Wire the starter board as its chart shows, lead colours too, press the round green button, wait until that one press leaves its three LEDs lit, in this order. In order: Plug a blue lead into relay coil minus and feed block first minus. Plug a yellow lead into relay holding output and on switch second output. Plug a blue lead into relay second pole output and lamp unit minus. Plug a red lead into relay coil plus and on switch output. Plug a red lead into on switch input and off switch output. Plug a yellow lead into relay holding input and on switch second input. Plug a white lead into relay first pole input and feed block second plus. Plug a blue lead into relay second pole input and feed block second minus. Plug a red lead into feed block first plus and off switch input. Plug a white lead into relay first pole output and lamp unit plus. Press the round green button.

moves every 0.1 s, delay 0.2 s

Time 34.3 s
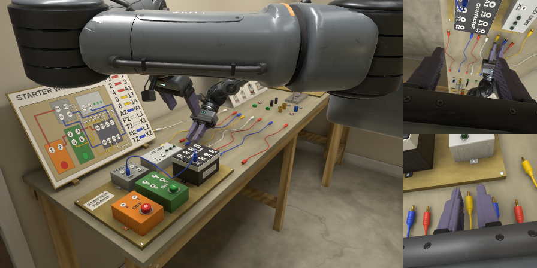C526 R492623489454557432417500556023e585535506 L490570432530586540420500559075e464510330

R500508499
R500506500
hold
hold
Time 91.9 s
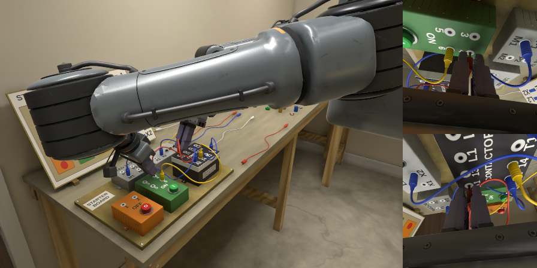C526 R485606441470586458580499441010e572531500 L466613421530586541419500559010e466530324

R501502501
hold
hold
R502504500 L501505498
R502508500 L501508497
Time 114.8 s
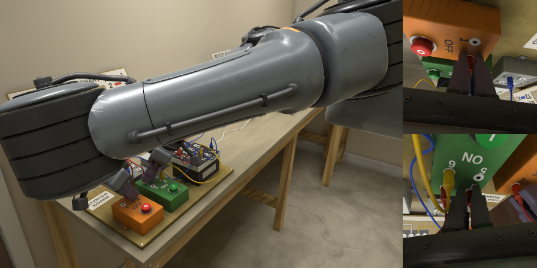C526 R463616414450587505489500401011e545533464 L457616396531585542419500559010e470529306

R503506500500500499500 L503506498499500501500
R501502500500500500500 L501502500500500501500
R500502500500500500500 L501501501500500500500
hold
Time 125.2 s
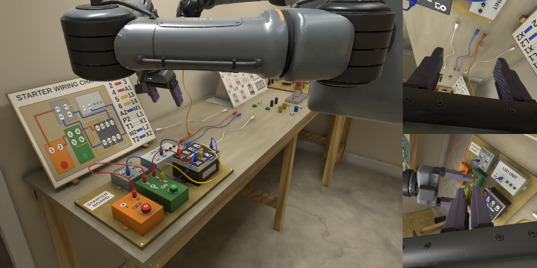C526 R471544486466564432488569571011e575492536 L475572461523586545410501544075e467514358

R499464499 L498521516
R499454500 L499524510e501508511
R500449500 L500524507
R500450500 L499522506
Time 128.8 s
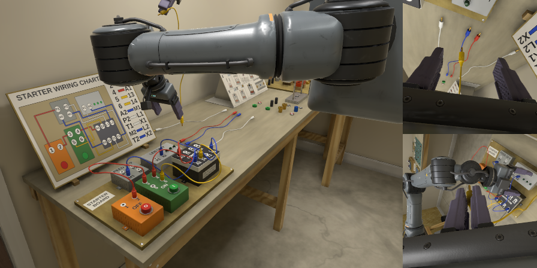C526 R471509486466564431488569571011e575477530 L474590473522587545410500544075e470521369

hold
hold
hold
hold
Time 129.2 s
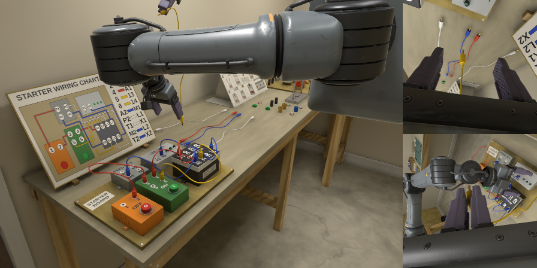C526 R471509486466564431488569571011e575477530 L474590473522587545410500544075e470521369

hold
hold
hold
hold
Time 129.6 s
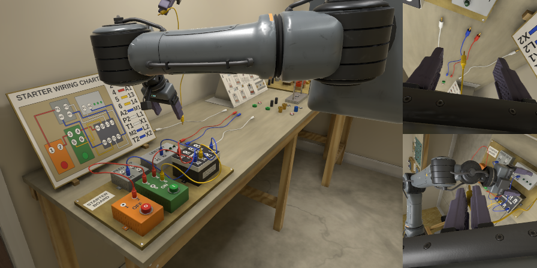C526 R471509486466564431488569571011e575477530 L474590473522586545410500544075e470521369

hold
hold
hold
hold
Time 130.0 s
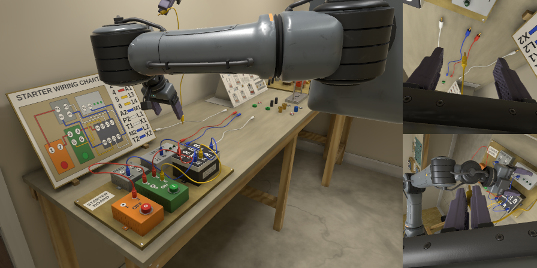C526 R471509486466564431488569571011e575477530 L474590473522587545410500544075e470521369

hold
hold
hold
hold
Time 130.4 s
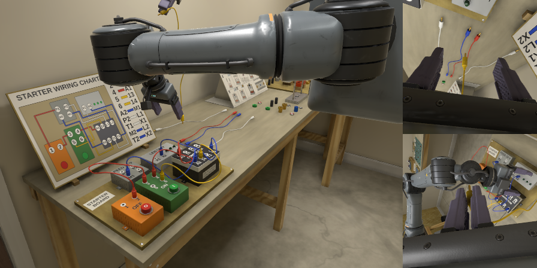C526 R471509486466564431488569571011e575477530 L474590473522587545410500544075e470521369

hold
hold
hold
hold
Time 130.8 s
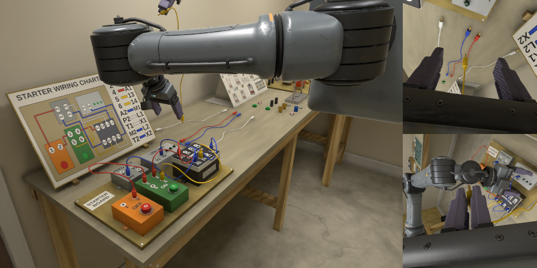C526 R471509486466564431488569571011e575477530 L474590473522587545410500544075e470521369

hold
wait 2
L502506506500500500460
L505513512499500500460
L510520519498500500460
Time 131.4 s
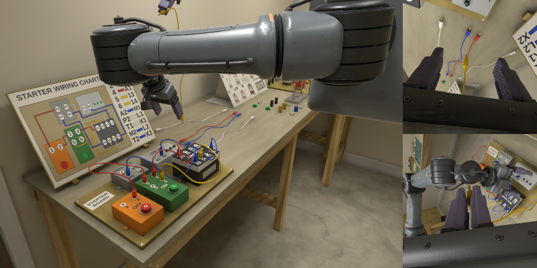C526 R471509486466564431488569571011e575477530 L475591474522587545410500544075e470521370

L512522525498500500500
L512518526
L511511524499500500463
L509505520
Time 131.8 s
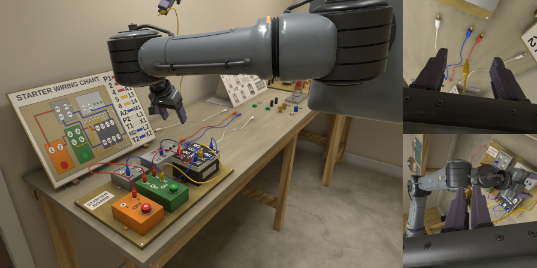C526 R471509486466564431488569571011e575477530 L480599484523588543410502544050e474525382

L507501515
L504500508
L502500504501500500465
hold
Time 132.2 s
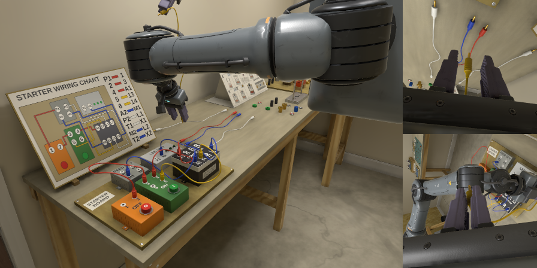C526 R471509486466564431488569571011e575477530 L482600490523588542410502544032e477526389

L501500500500500500500
L500499500
hold
hold
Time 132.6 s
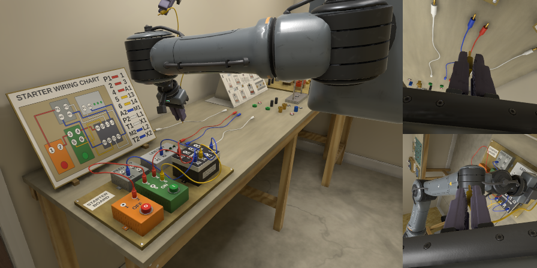C526 R471509486466564431488569571011e575477530 L483600491523588542410502544010e478526390

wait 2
R501504498499503496500 L500493497
R502510496498508491500 L499484494
R504518493497515485500 L498471489
R505524491495520479500 L498460485e489476483
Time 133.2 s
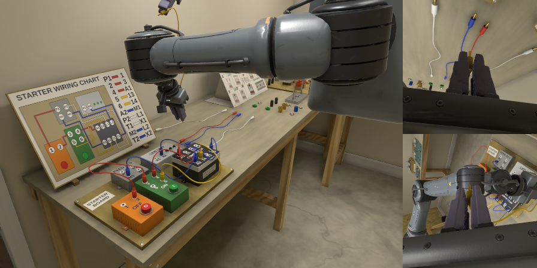C526 R471509486466565432491570571011e575477531 L483599491523588542410502544010e477525389

R507529489494523475500 L498455480
R507531488494526473500e497510503 L498456475
R508532488494527474500e497510503 L497466467
R508532488494528474500 L496477459
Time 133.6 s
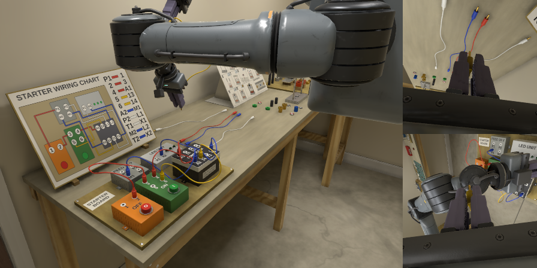C526 R473519482468570437532571563011e574482532 L482583484523588543410502544010e473517381

R508532487494529475500 L495488452
R508531487495529475500 L495495446500500500500
R508531488495530476500 L495498444501500500500
R508531488495531477500 L494498444
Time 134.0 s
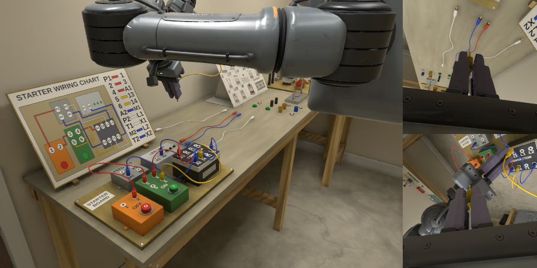C526 R477535476471578444582550527011e571489534 L480571464522588543410501544010e467513357

R507531488496531478500e491511499 L494499444
R507530488497530479500e489510497 L495498444
R506525490497526482500e491510498 L494498444501500500500
R505519493497520486500e493507498 L495498444
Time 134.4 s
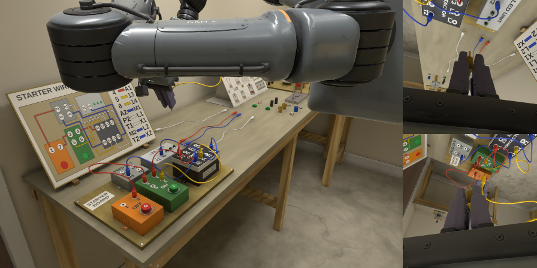C526 R481549470475584452597518481011e567494533 L478570439522587544410501544010e469514332

R503511496499512492500 L495498448
R501505498500505496500 L495498454
R501502500 L496499465
L498499478
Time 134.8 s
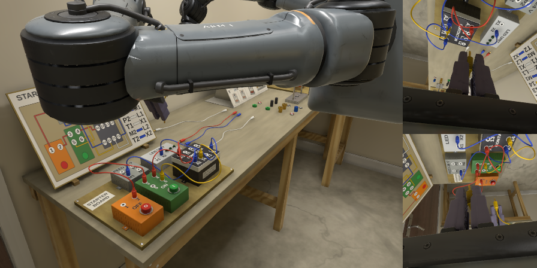C526 R483556468478587456590501457011e565496532 L476569415522587545410500544010e477514310

L499500490
R500499500
hold
hold
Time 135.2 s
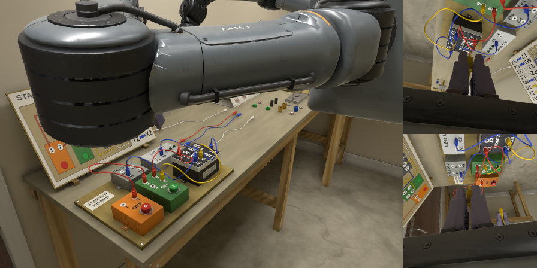C526 R483557468479587455590500456011e565497532 L475569406522587545410500544010e480514305

hold
hold
hold
R501505494500502500500 L498501501501501500500
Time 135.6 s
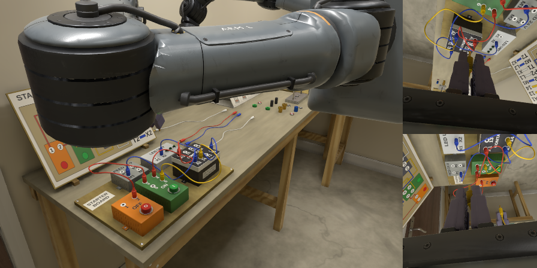C526 R483557468479587455590500456011e565497532 L475569406522587544410500544010e480514305

R504512487500503500500 L496503502501503500500
R508522478499504501500 L492506502500505500500
R510530471499506501500 L489509504501506501500e496500508
R510535469500507500500 L489517504501506501500e495501508
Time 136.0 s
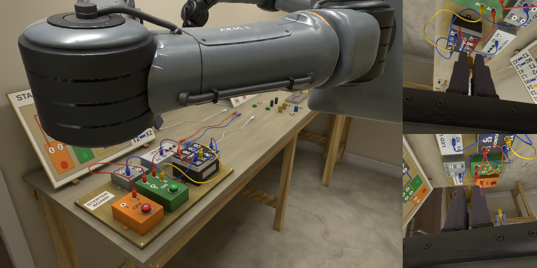C526 R485562462476587456588500453011e564500533 L473571407524586544412500548010e479515306

R509538471500506500500 L489524503501506501500
R507540479500505500500 L492536503501505500500
R506540486499505500500 L495546502501504500500
R504539491e495520498 L497551501500503501500
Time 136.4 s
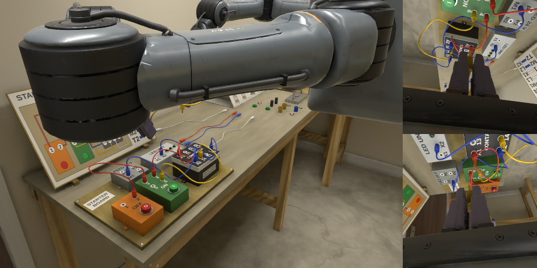C526 R488577451473587458584500445011e561507532 L468579408527586543417498555010e478516309

R502539494500502500500 L498550501500502501500
R501535497500502500500 L498543501
R501530498 L499534500e498510507
R500521500500501501500 L500523500500501500500
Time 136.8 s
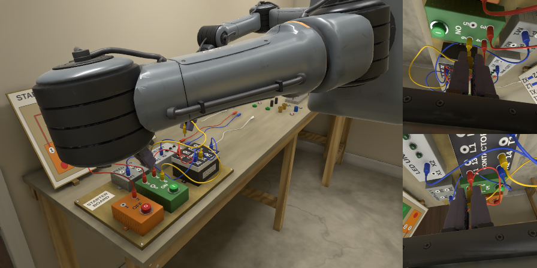C526 R490594447471586459581499442011e558517530 L467601409529586542419498559010e476525313

R500513500 L499513500
R500507501 L499506500
hold
hold
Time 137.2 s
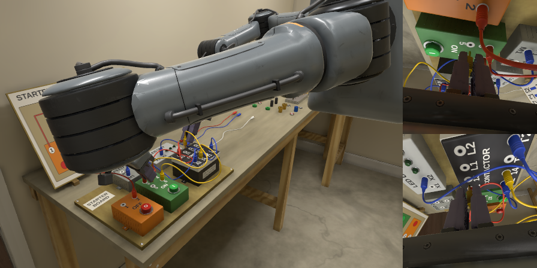C526 R490603447470586459580500441011e558523529 L467610409529586542420498560010e476528315

hold
hold
hold
R499503499 L500503499
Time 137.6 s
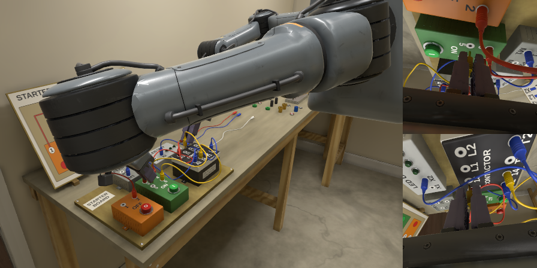C526 R490603447470586459580500441011e558523529 L467610409529586542420498560010e476528315

R499507498 L500506499
R500508498 L500507499
R500506500 L500506500
R500505501 L500505500
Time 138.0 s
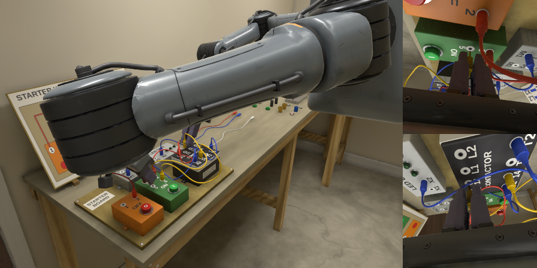C526 R490605446470586459580500441011e557524529 L467612409529586542420498560010e476529315

R501504500501500499500 L500504499
R501503500 L500503499
hold
hold
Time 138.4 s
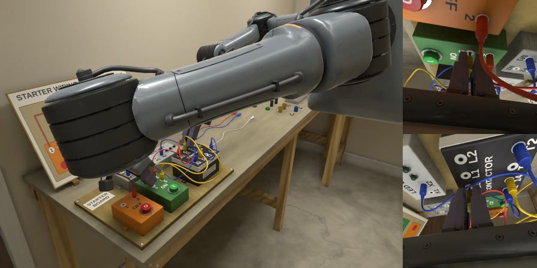C526 R490606446470587460580500441011e557525528 L467614409529586542420498560010e476530315

hold
R502505500 L501504499499499501500
R502508501 L502507498
R503510501501500498500 L502509497498500500500
R505512502502500497500 L503510497
